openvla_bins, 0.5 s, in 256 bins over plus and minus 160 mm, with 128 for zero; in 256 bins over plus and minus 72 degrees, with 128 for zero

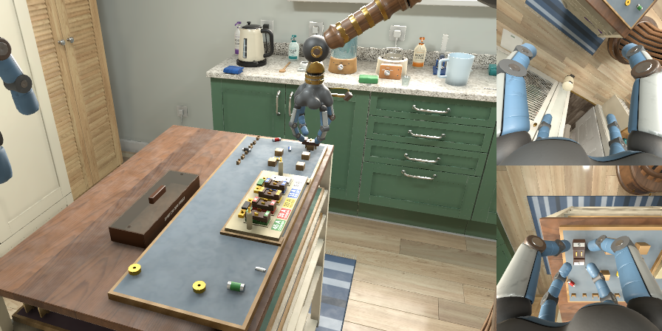R 210 -103 1464, 2 89 46, -90 21 -37, 53, tips 0 -37 179, 37 0 179, 0 36 179, -36 0 179. L -293 -25 388, 2 89 46, 49 -41 77, 195, tips 0 110 179, 110 0 179, 0 -110 179, -110 0 179. Base. Camera 664, -2 -89 -46

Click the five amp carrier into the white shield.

128 135 132 128 128 128 71 128 128 128 128 128 128 128 128 128 128 128 128 128 128 128 128 128 128 255 128 128 128 128 128 128 128 128 128 128 128 128 128 128 128
